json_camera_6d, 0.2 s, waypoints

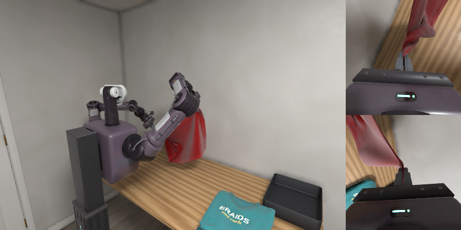R 165 -34 1187, 43 62 66, 50 -77 39, 3. L -134 128 1466, 63 73 26, -30 54 -78, 3. Base. Camera 779, 0 -97 -24
{"right": {"position": [0.165, -0.034, 1.187], "rotation": [-0.748, -0.160, 0.644, 0.504, -0.768, 0.395], "gripper": 0.003}, "left": {"position": [-0.134, 0.128, 1.466], "rotation": [0.715, -0.414, -0.563, -0.305, 0.540, -0.785], "gripper": 0.003}, "base": [0.000, 0.000, 0.000]}

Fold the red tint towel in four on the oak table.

{"right": {"position": [0.159, -0.086, 1.207], "rotation": [-0.748, -0.160, 0.644, 0.475, -0.807, 0.351], "gripper": 0.001}, "left": {"position": [-0.104, 0.155, 1.458], "rotation": [0.626, -0.614, -0.481, -0.201, 0.469, -0.860], "gripper": 0.000}, "base": [0.000, 0.001, 0.000]}
